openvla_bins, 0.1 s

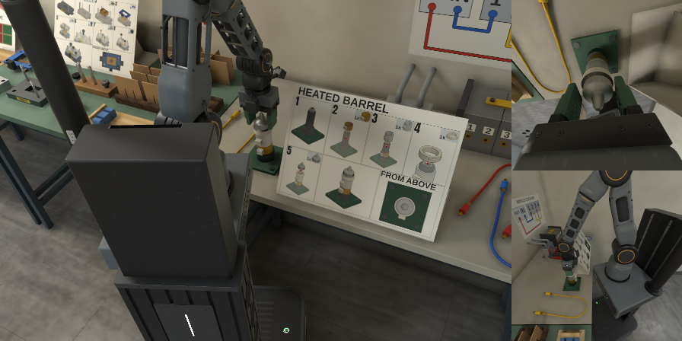R 16 -139 1312, 10 72 69, 89 25 -39, 54. Base. Camera 1769, -10 -72 -69

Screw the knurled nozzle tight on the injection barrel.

128 128 128 123 95 96 148 128 128 128
